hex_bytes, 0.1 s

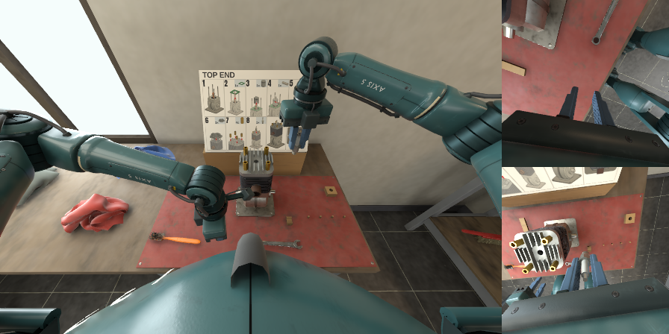R 130 294 376, 0 100 0, 99 0 12, 19. L -87 460 198, -1 100 1, 17 1 -99, 28. Base. Head 0 46. Camera 590, 0 72 70, 100 0 0

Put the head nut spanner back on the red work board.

84C6B67A48087F974FE8D6907B476F80D80D789BF5800800800800800
